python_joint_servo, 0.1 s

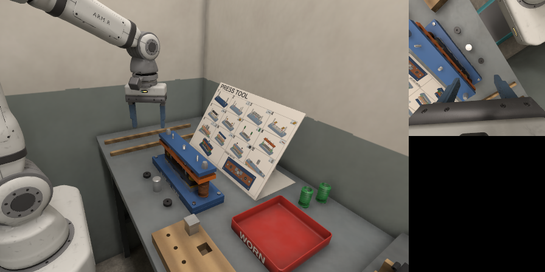R joints -19 -5 122 0 63 -41, 394 114 205, 1 0 -100, -86 50 0, 74. Torso joints 410. Base. Camera 187 -529 490, 48 76 -44, 85 -52 4
arm.servo_j([-0.327, -0.085, 2.126, 0.002, 1.092, -0.718])
arm.gripper.move(0.074)
torso.move(0.410)
base.move(0.000, 0.000, 0.000)

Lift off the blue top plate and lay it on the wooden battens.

arm.servo_j([-0.266, -0.066, 2.035, 0.004, 1.164, -0.919])
